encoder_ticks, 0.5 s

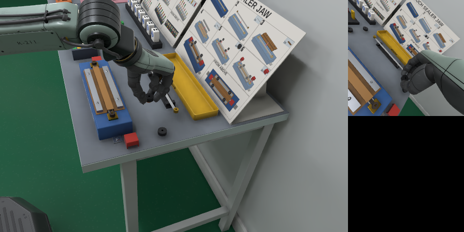R joints 27 17 81 22 -68 -38, 637 -186 902, -1 1 -100, 99 15 -1, 13, tips 19 42 147, 31 73 149, 8 73 149, -13 52 68. Torso joints 791. Base. Camera 375 -690 1361, 42 60 -68, 86 -51 7
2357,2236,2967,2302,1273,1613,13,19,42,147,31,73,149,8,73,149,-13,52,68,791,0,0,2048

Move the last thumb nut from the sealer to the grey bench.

2319,2242,2848,2178,1454,1830,1,22,67,137,28,58,144,8,61,144,-13,52,68,791,0,0,2048
